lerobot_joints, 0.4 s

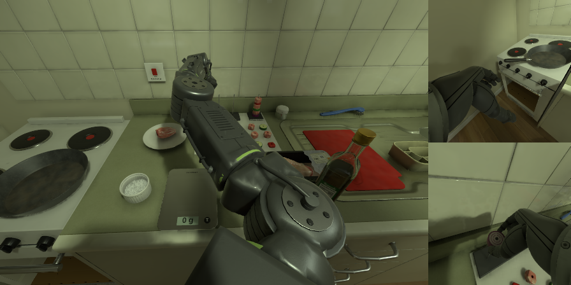R joints 99 23 98 40 -115 -48 54, 558 -717 161, 40 -9 -91, -23 -97 -1, 21, tips 12 15 104, 12 58 105, 5 38 53, -9 35 47, -18 35 43. L joints 113 89 -96 125 87 -60 59, 459 294 211, 9 -46 -88, -98 -18 0, 72, tips 13 3 104, 18 -82 105, 4 -82 105, -11 -82 102, -23 -83 89. Torso joints 747. Base. Head -58 40. Camera 99 -73 497, 41 -65 -64, -85 -53 0
{"right_j1.pos": 99.1, "right_j2.pos": 23.3, "right_j3.pos": 97.6, "right_j4.pos": 39.9, "right_j5.pos": -115.2, "right_j6.pos": -47.6, "right_j7.pos": 53.7, "right_grip.pos": 25, "right_thumb_x.pos": 12.4, "right_thumb_y.pos": 14.9, "right_thumb_z.pos": 104.4, "right_index_x.pos": 12.3, "right_index_y.pos": 58.4, "right_index_z.pos": 105.2, "right_middle_x.pos": 5.3, "right_middle_y.pos": 37.6, "right_middle_z.pos": 52.7, "right_ring_x.pos": -8.7, "right_ring_y.pos": 35.2, "right_ring_z.pos": 47.4, "right_little_x.pos": -18.2, "right_little_y.pos": 35.0, "right_little_z.pos": 43.0, "left_j1.pos": 113.3, "left_j2.pos": 89.3, "left_j3.pos": -96.2, "left_j4.pos": 125.2, "left_j5.pos": 87.4, "left_j6.pos": -59.9, "left_j7.pos": 59.1, "left_grip.pos": 90, "left_thumb_x.pos": 12.7, "left_thumb_y.pos": 3.0, "left_thumb_z.pos": 104.2, "left_index_x.pos": 18.0, "left_index_y.pos": -82.0, "left_index_z.pos": 104.9, "left_middle_x.pos": 3.6, "left_middle_y.pos": -82.0, "left_middle_z.pos": 105.2, "left_ring_x.pos": -10.9, "left_ring_y.pos": -82.1, "left_ring_z.pos": 102.0, "left_little_x.pos": -23.2, "left_little_y.pos": -82.5, "left_little_z.pos": 88.7, "t1.pos": 747.1, "forward.pos": 0.0, "left.pos": 0.0, "turn_left.pos": 0.0, "pan.pos": -57.9, "tilt.pos": 39.9}

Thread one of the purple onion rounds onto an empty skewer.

{"right_j1.pos": 97.2, "right_j2.pos": 22.5, "right_j3.pos": 101.3, "right_j4.pos": 42.1, "right_j5.pos": -116.2, "right_j6.pos": -43.9, "right_j7.pos": 53.6, "right_grip.pos": 7, "right_thumb_x.pos": 13.5, "right_thumb_y.pos": 27.4, "right_thumb_z.pos": 102.5, "right_index_x.pos": 14.0, "right_index_y.pos": 46.3, "right_index_z.pos": 102.4, "right_middle_x.pos": 5.2, "right_middle_y.pos": 37.1, "right_middle_z.pos": 53.4, "right_ring_x.pos": -8.9, "right_ring_y.pos": 35.4, "right_ring_z.pos": 47.2, "right_little_x.pos": -17.9, "right_little_y.pos": 35.0, "right_little_z.pos": 42.9, "left_j1.pos": 113.3, "left_j2.pos": 89.2, "left_j3.pos": -96.2, "left_j4.pos": 125.2, "left_j5.pos": 87.4, "left_j6.pos": -59.9, "left_j7.pos": 59.1, "left_grip.pos": 90, "left_thumb_x.pos": 12.7, "left_thumb_y.pos": 3.0, "left_thumb_z.pos": 104.2, "left_index_x.pos": 18.1, "left_index_y.pos": -81.8, "left_index_z.pos": 104.9, "left_middle_x.pos": 3.6, "left_middle_y.pos": -82.6, "left_middle_z.pos": 105.2, "left_ring_x.pos": -10.9, "left_ring_y.pos": -82.1, "left_ring_z.pos": 102.0, "left_little_x.pos": -23.1, "left_little_y.pos": -82.7, "left_little_z.pos": 88.6, "t1.pos": 747.2, "forward.pos": 0.0, "left.pos": -0.1, "turn_left.pos": 0.0, "pan.pos": -57.8, "tilt.pos": 39.9}
